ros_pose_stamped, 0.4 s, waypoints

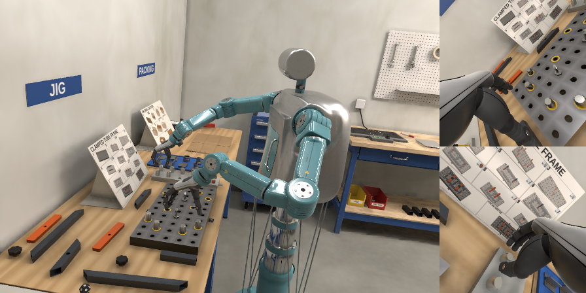R 604 -277 97, -1 0 -100, 99 -15 -1, 34, tips 15 22 125, 24 71 125, 7 71 126. L 462 300 168, 0 0 -100, -94 34 0, 96, tips 15 12 123, 21 -106 124, 4 -106 125. Base. Camera 442 1331 733, -8 -95 -30, -99 5 10
right_pose: {position: {x: 0.6038, y: -0.2769, z: 0.0974}, orientation: {x: -0.757, y: -0.654, z: 0.002, w: 0.002}}
right_gripper: {position: 0.0339}
right_thumb: {thumb_x: 0.0148, thumb_y: 0.0224, thumb_z: 0.1246}
right_index: {index_x: 0.0239, index_y: 0.0714, index_z: 0.1255}
right_middle: {middle_x: 0.0066, middle_y: 0.0713, middle_z: 0.1255}
left_pose: {position: {x: 0.4619, y: 0.3003, z: 0.1678}, orientation: {x: -0.575, y: 0.818, z: -0.001, w: 0.001}}
left_gripper: {position: 0.0960}
left_thumb: {thumb_x: 0.0152, thumb_y: 0.0120, thumb_z: 0.1231}
left_index: {index_x: 0.0212, index_y: -0.1056, index_z: 0.1242}
left_middle: {middle_x: 0.0041, middle_y: -0.1062, middle_z: 0.1253}
base: {forward: 0.0000, left: 0.0000, turn_left: 0.000}

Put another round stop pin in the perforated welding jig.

right_pose: {position: {x: 0.6231, y: -0.3018, z: 0.0533}, orientation: {x: -0.764, y: -0.645, z: 0.001, w: -0.001}}
right_gripper: {position: 0.0343}
right_thumb: {thumb_x: 0.0149, thumb_y: 0.0218, thumb_z: 0.1246}
right_index: {index_x: 0.0239, index_y: 0.0715, index_z: 0.1255}
right_middle: {middle_x: 0.0059, middle_y: 0.0712, middle_z: 0.1255}
left_pose: {position: {x: 0.4621, y: 0.3005, z: 0.1676}, orientation: {x: -0.574, y: 0.819, z: -0.001, w: 0.001}}
